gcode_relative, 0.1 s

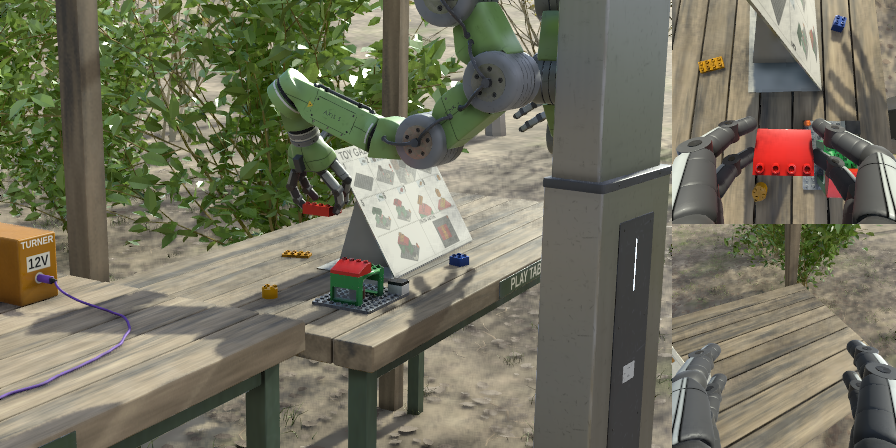R 354 -618 289, 77 -26 -58, -31 -95 1, 126, tips 18 -74 147, 18 74 147, -18 74 147, -18 -74 147. L 438 120 179, 5 -44 -90, -99 -13 0, 57, tips 18 37 146, 18 -36 147, -18 -37 147, -18 37 147. Base. Camera -926 1718 585, 63 -75 -21, -77 -64 0

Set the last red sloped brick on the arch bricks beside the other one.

T2 G91 G1 X0.0 Y0.0 Z0.0 A0.0 B0.0 C0.0 S57.3
M100 (base) -4.5 0.0 0.0
